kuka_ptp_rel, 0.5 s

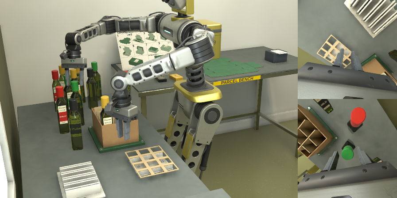R joints 88 32 -92 79 92 -75 -16, 541 -127 979, 9 19 -98, 89 -45 0, 56. L joints 104 66 -124 94 -85 69 57, 437 391 922, 0 0 -100, 52 -85 0, 22. Torso joints 458. Base. Camera 714 1587 1522, -28 -89 -35, -95 31 -3

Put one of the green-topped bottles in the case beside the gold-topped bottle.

R: PTP_REL {A1 -0.58, A2 -0.04, A3 -0.14, A4 -0.11, A5 -0.37, A6 0.53, A7 -0.08}
R: GRIP(15.8)
